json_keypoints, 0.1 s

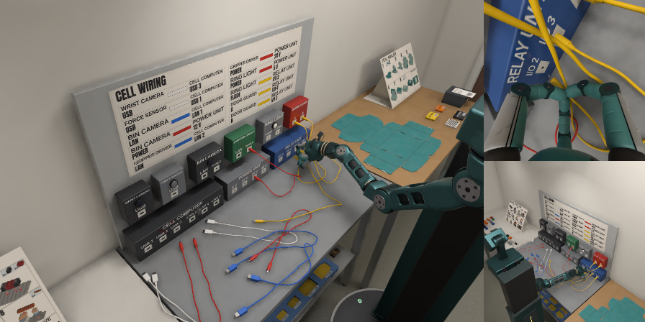R -110 -656 40, 1 -63 -78, 0 78 -63, 1, tips 0 -5 133, 9 5 137, -9 5 137. Base. Camera 962 9 976, -57 -55 -61, -70 72 1
{"arm": {"points": [-110.5, -580.8, 133.9, -109.8, -664.0, 46.8, -109.9, -647.8, 33.8], "thumb": [0.0, -5.3, 133.0], "index": [9.2, 5.3, 137.0], "middle": [-8.7, 5.0, 137.1]}, "base": [0.0, 0.0, 0.000]}

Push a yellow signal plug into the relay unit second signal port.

{"arm": {"points": [-111.5, -583.8, 132.9, -111.0, -667.0, 45.8, -111.1, -651.4, 33.2], "thumb": [0.0, 3.5, 127.0], "index": [-7.8, -4.7, 120.8], "middle": [8.3, -5.0, 121.1]}}
